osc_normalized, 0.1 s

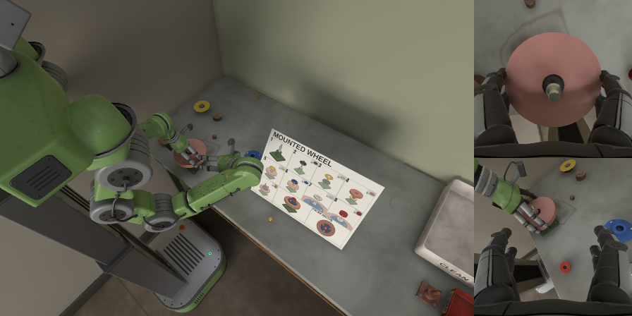R 362 -154 189, 17 76 -62, 82 -46 -33, 126, tips 18 -74 147, 18 74 147, -18 74 147, -18 -74 147. L 352 41 83, 27 -5 -96, -17 -98 0, 126, tips 19 78 144, 18 -77 144, -18 -76 144, -18 77 144. Base. Camera 21 -627 1017, 38 42 -82, 65 -76 -8

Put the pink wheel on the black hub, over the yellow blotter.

[0.000, 0.000, 0.000, 0.000, 0.000, 0.000, -1.00, 0.000, 0.000, 0.000, 0.000, 0.000, 0.000, 0.000, 0.000, 0.000, 0.000, 0.000, 0.000, 0.002, -0.001, -0.008, 0.000, 0.000, 0.000, -0.97, 0.003, 0.076, -0.013, -0.003, -0.106, -0.009, -0.003, -0.116, -0.009, -0.003, 0.116, -0.009, 0.000, 0.000, 0.000]
